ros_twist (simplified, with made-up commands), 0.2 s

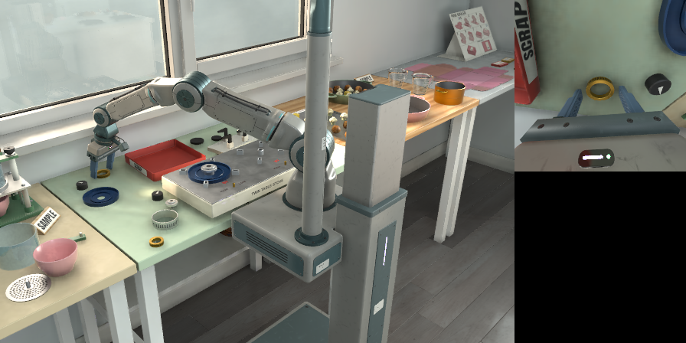R 740 319 20, 27 9 -96, -34 94 0, 68. Base. Camera -801 1013 795, 66 -61 -44, -69 -73 -1

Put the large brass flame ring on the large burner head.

twist: {linear: {x: -0.001, y: 0.001, z: -0.013}, angular: {x: 0.00, y: 0.00, z: 0.00}}
gripper: {position: 0.068}
cmd_vel: {linear: {x: 0.000, y: 0.000}, angular: {z: 0.00}}
